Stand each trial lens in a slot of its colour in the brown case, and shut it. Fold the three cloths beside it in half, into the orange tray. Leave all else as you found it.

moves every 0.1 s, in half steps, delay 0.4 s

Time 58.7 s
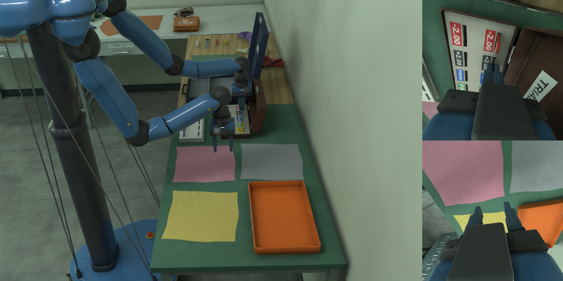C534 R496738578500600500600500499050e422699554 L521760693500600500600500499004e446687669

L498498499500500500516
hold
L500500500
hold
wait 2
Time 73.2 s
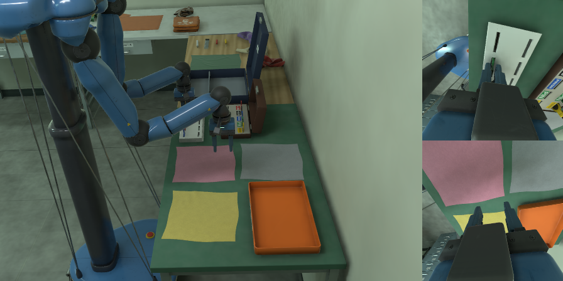C534 R496738578500600500600500499050e422699554 L453761688500600500600500499011e385704647

L500500500
hold
L500500500500500500506
hold
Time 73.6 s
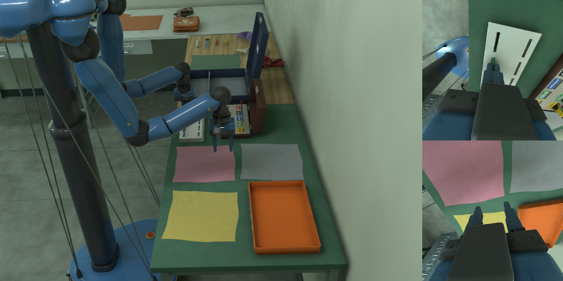C534 R496738578500600500600500499050e422699554 L453760688500600500600500499004e385704647

hold
hold
hold
hold
hold
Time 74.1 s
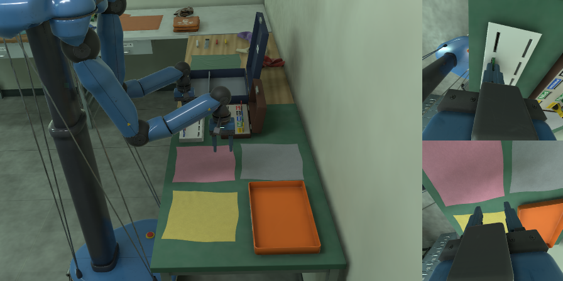C534 R496738578500600500600500499050e422699554 L453761688500600500600500499004e385704647

hold
hold
L500492500
L500482500
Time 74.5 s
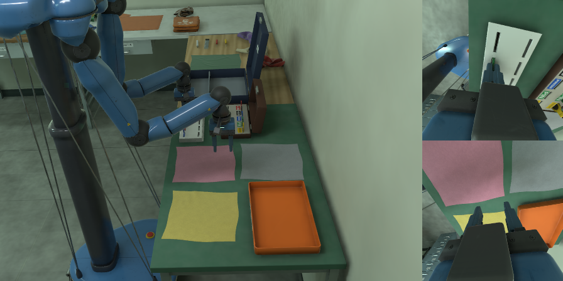C534 R496738578500600500600500499050e422699554 L453761688500600500600500499004e385704647

L500472500
L502464501
L505456498
L513452493
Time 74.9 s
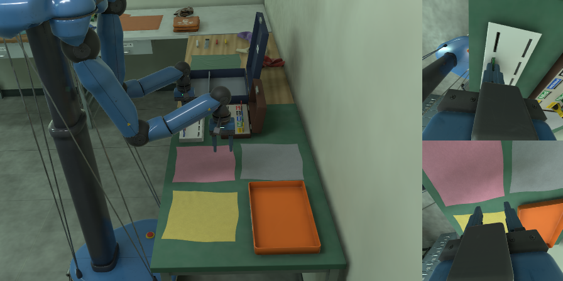C534 R496738578500600500600500499050e422699554 L453760688500600500600500499004e385704647

L533462486
L551476478
L560488474
L566496473
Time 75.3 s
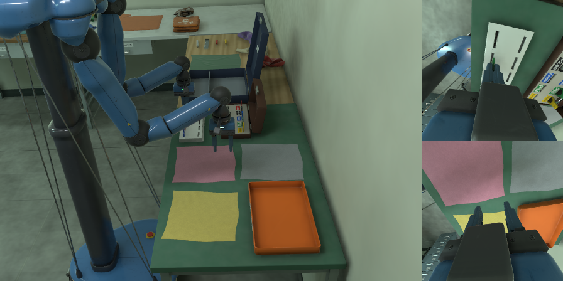C534 R496738578500600500600500499050e422699554 L454752688500600500600500499004e386704647

L566500473
L563500473
L563498473
L565498474
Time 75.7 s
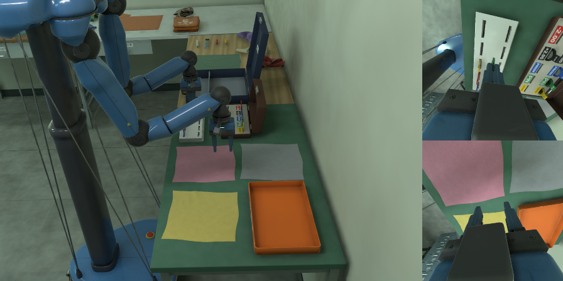C534 R496738578500600500600500499050e422699554 L464746684500600500600500499004e393704652

L565498474
L564498472
L564500472
L563500473
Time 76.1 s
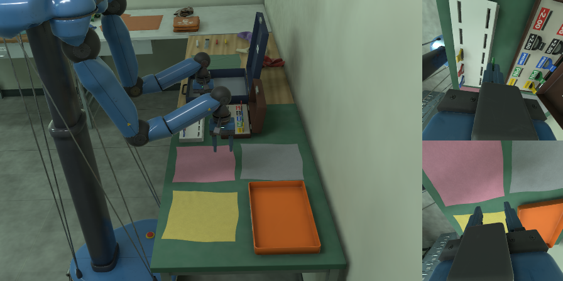C534 R496738578500600500600500499050e422699554 L479746678499600500600501499004e404704655

L558502478
L550508480
L531520485
L513528493
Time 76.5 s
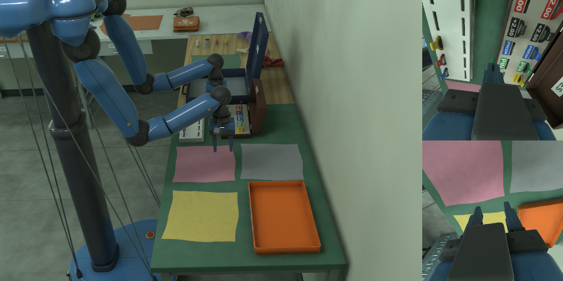C534 R496738578500600500600500499050e422699554 L493746672499600500600501499004e416702657

L505524498
L500518500
hold
L500502500
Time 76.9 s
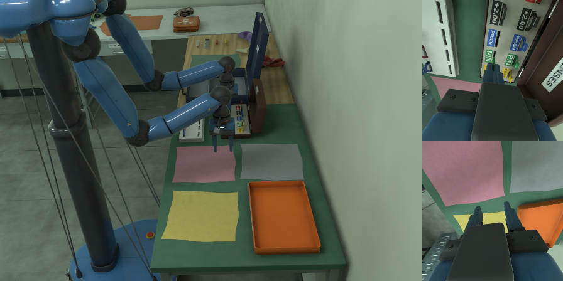C534 R497738578500600500600500499050e422699554 L504749667499600500600501499004e425699657

hold
hold
hold
L497502501
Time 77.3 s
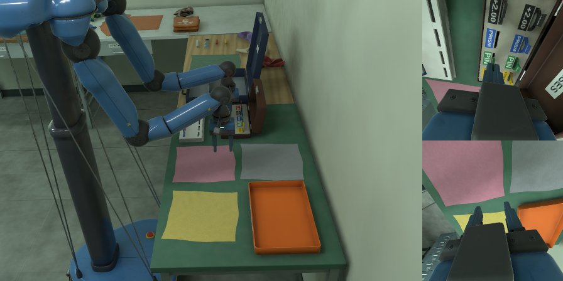C534 R496738578500600500600500499050e422699554 L504753667500600500600500499004e425699657

L497506501
L500508500
L500510500
L500510500
L500510500
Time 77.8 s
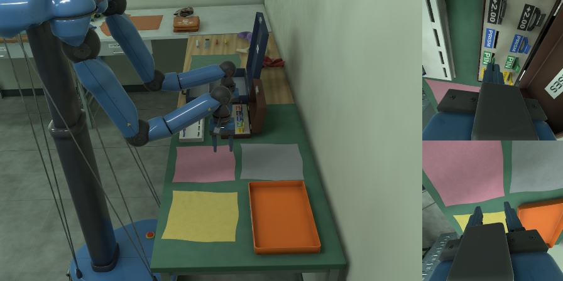C534 R496738578500600500600500499050e422699554 L504753667500600500600500499004e425699657

L500510500
L500510500
L500510500
L500510500
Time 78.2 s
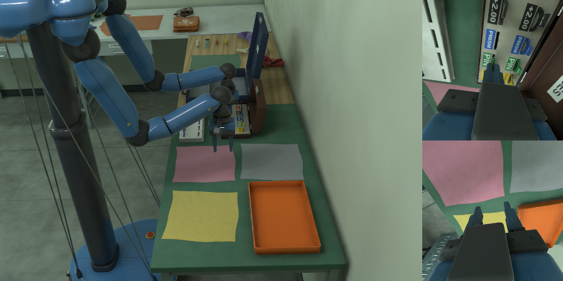C534 R496738578500600500600500499050e422699554 L504756667500600500600500499004e425699657

L500510500
L498508499
L500506500
L500504500
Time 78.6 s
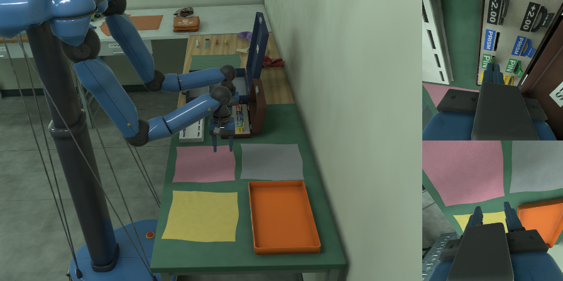C534 R496738578500600500600500499050e422699554 L505758667500600500600500499004e425699657

L500502500
hold
hold
hold
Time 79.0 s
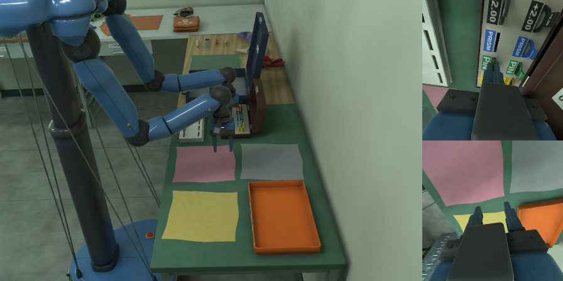C534 R496738578500600500600500499050e422699554 L504760667500600500600500499004e425699657

L500500500500500500516
hold
hold
hold
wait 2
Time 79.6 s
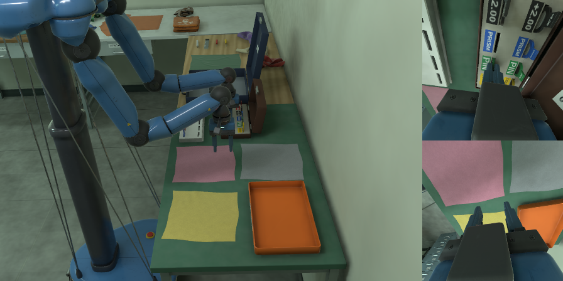C534 R496738578500600500600500499050e422699554 L504761667500600500600500499004e425699657

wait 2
L498490499
L498480499
L500470500
L497462501
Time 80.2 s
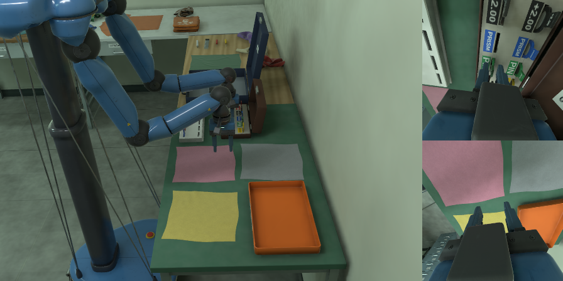C534 R496738578500600500600500499050e422699554 L505761667500600500600500499020e425699657

L485456503
L468458505
L445472508
L430490511
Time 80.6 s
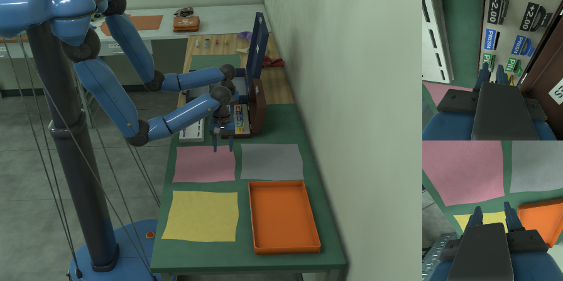C534 R496738578500600500600500499050e422699554 L504755667500600500600500499020e425699657

L421500513
L421500513
L422500512
L422500512
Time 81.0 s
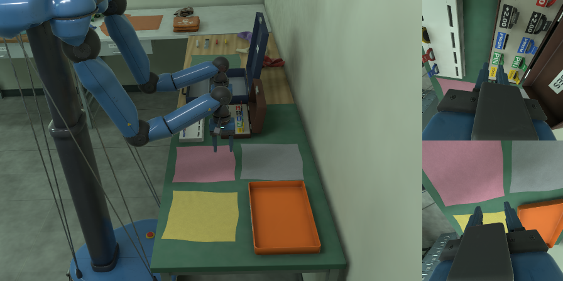C534 R497738578500600501600500499050e422699554 L495748669500600500600500499020e419701656

L422502512
L424502513
L424502513
L424504513
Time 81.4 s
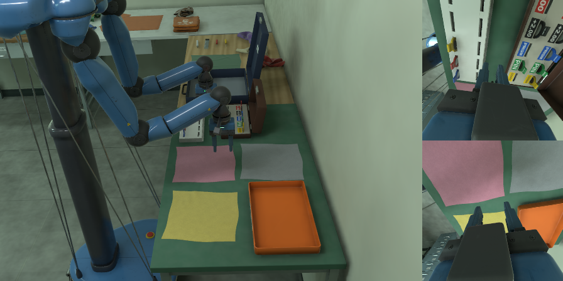C534 R496738578500600501600500499050e422699554 L478748671500600500600500499020e403704655

L440522510
L462538506
L480544503
L495542502
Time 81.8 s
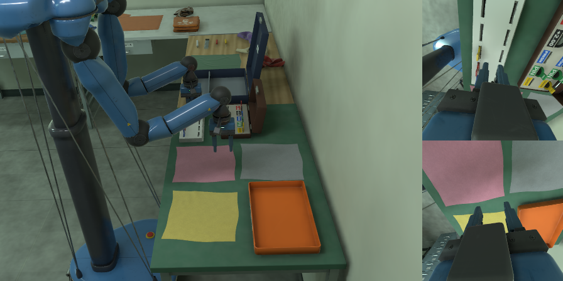C534 R496738578500600501600500499050e423699554 L461748674500600500600500499020e388704651

L500532500
L500522500
L500510500
hold
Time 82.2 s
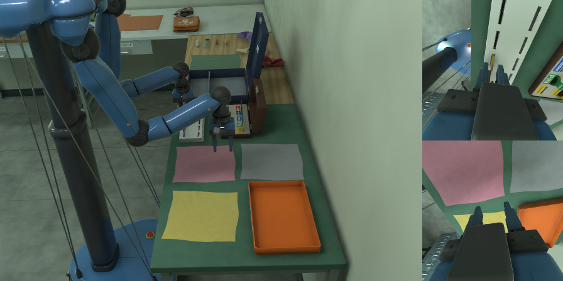C534 R496738578500600501600500499050e422699554 L453756675500600500600500499020e379703647

hold
hold
L500500500500500500497
hold
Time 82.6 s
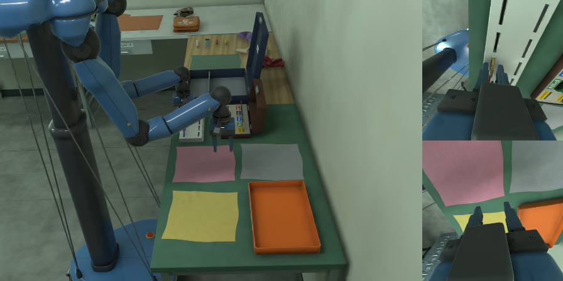C534 R496738578500600500600500499050e422699554 L453761675500600500600500499020e379703647

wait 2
L500500500500500500497
hold
L500498500500500500497
hold
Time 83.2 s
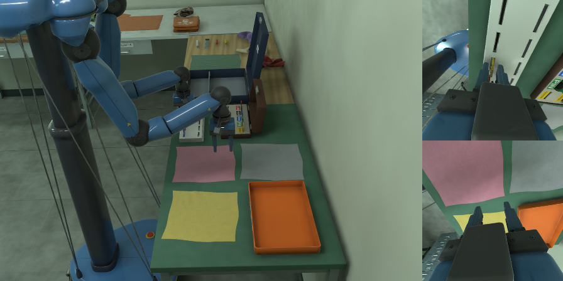C534 R496738578500600500600500499050e422699554 L453761675500600500600500499017e379703647

L500500500500500500497
hold
L500500500500500500497
hold
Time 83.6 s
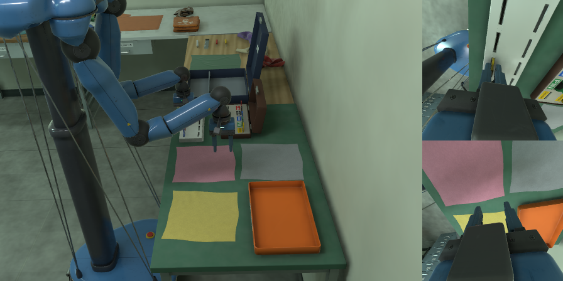C534 R496738578500600500600500499050e422699554 L453761675500600500600500499011e379703647

hold
hold
L500492500
L500482500501500498506
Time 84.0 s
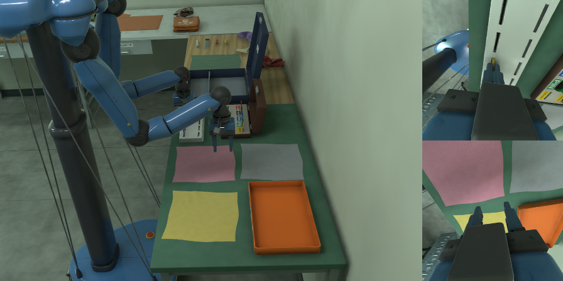C534 R496738578500600500600500499050e422699554 L453761675500600500600500499004e379703647

L500472500
L501464498
L506456497
L515452494
L533462486
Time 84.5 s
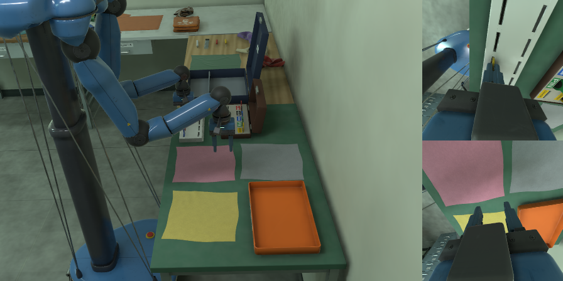C534 R496738578500600500600500499050e422699554 L453759675500600500600500499004e379703647

L551476478
L562488475
L565496474
L565500474
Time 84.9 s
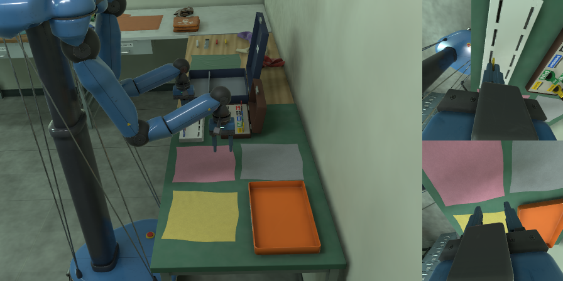C534 R496738578500600501600500499050e422699554 L455749675501600501600499499004e380703648

L563498473
L563498473
L563500473
L564500472
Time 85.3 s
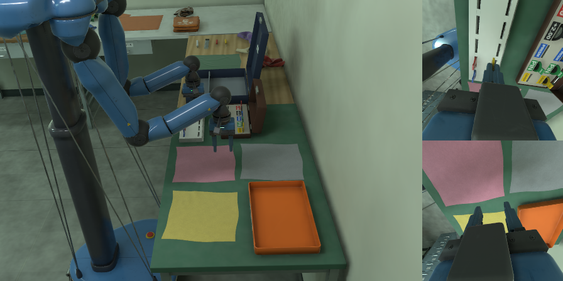C534 R496738578500600500600500499050e422699554 L468746669500600501600500499004e391704652

L566498473
L565498474
L563500473
L558502475
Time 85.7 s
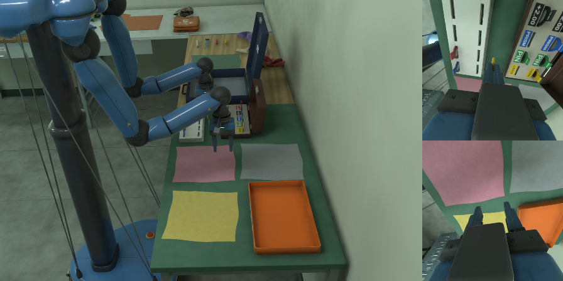C534 R496738578500600500600500499050e422699554 L482746663500600501600500499004e404704654

L548508479
L532518488
L515528494
L504526497
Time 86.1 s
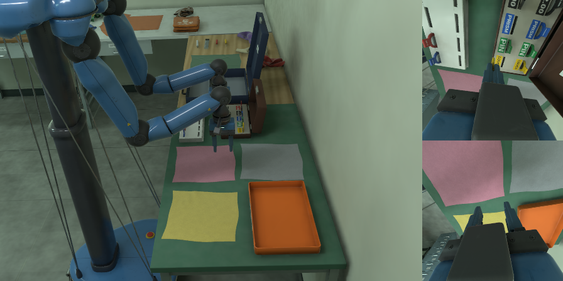C534 R496738578500600500600500499050e422699554 L497746657500600501600500499004e418701654

L500518500
hold
L498502499
hold
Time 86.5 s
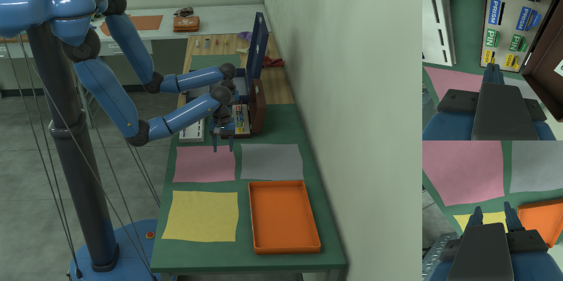C534 R497738578500600500600500499050e422699554 L504750654500600500600500499004e425699653

L500500500
hold
hold
hold
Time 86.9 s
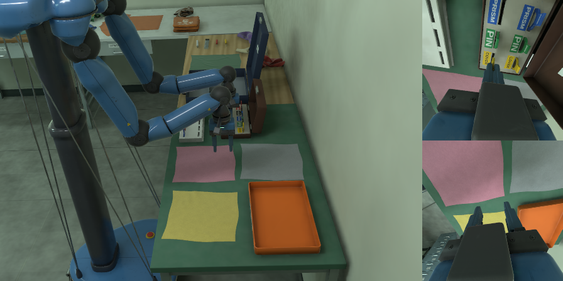C534 R496738578500600500600500499050e422699554 L504753654500600500600500499004e424700653

L500504500
L498508499
L498510499
L500510500
L500510500
L500510500
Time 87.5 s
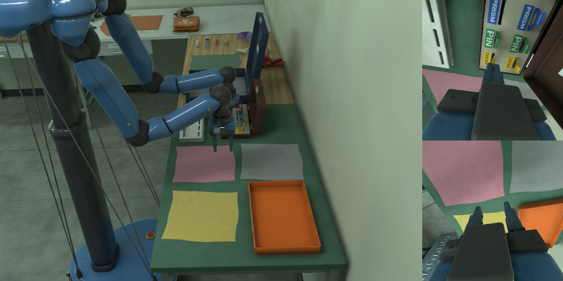C534 R496738578500600500600500499050e422699554 L504753654500600500600500499004e425699653

L499510502
L499510502
L498510499
L498510499
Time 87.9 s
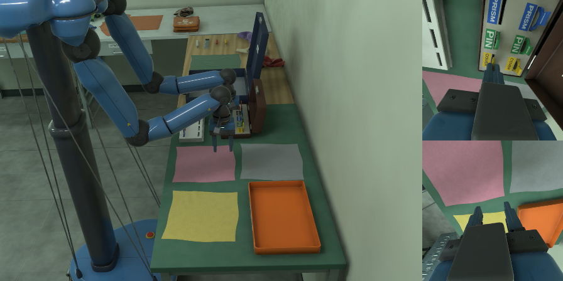C534 R496738578500600500600500499050e422699554 L504756654500600500600500499004e424700653

L500510500
L500508500
L500504500
L500502500
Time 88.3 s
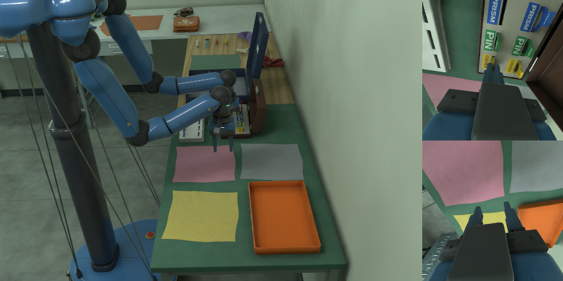C534 R496738578500600500600500499050e422699554 L504758654500600500600500499004e424700653

L500502500
hold
hold
L500500500500500500516
